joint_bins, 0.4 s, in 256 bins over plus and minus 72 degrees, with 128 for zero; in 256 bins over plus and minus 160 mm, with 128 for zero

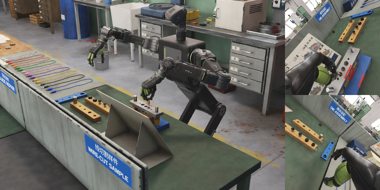R joints 110 85 -87 115 82 -78 31, 435 -391 211, 0 1 -100, 100 -1 0, 68, tips 15 5 124, 24 88 126, 6 88 125, -10 41 66, -21 40 59. L joints 82 60 -65 109 81 -73 17, 498 224 171, 0 -1 -100, -86 51 -1, 9, tips 15 -35 124, 24 -59 125, 6 -59 125, -10 -43 56, -22 -42 51. Torso joints 370. Base. Camera 1590 1516 939, -58 -71 -41, -77 64 -3

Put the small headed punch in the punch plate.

128 128 128 128 128 128 128 182 128 128 128 128 128 128 128 128 128 128 128 128 128 128 128 126 129 128 129 126 131 128 0 128 128 128 128 128 128 128 128 128 128 128 128 128 128 128 128 128 128 128
